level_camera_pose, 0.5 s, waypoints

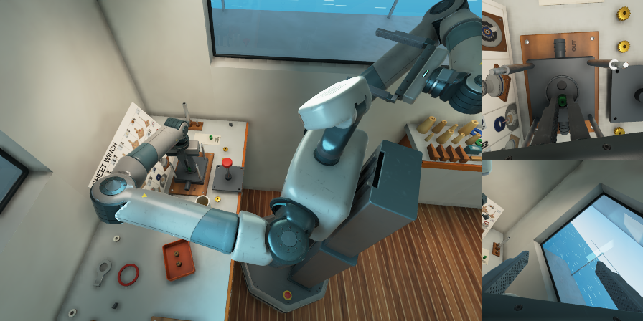R 344 377 607, -71 8 70, 48 -67 57, 128. L -235 888 575, 0 100 0, 100 0 0, 16. Base. Camera 1783, 0 82 57, 100 0 0
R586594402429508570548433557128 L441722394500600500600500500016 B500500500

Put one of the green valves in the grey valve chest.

L441724394500600500592500462000
